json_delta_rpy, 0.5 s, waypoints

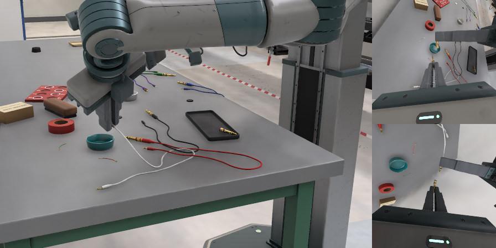R 709 138 153, 84 -15 -53, 49 65 59, 5. L 707 215 102, -28 -61 -74, -89 -12 44, 7. Base. Camera 1084 1016 387, -54 -78 -32, -83 56 1

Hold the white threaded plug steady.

{"right": {"position": {"x": 1.8, "y": 13.3, "z": -6.0}, "rotation": {"roll": 0.7, "pitch": -0.8, "yaw": -0.2}, "grip": 0.00}, "left": {"position": {"x": -5.6, "y": -1.1, "z": 4.0}, "rotation": {"roll": -4.2, "pitch": -2.3, "yaw": -4.0}, "grip": 0.00}, "base": {"forward": 0.2, "left": 0.1, "turn_left": 0.0}}
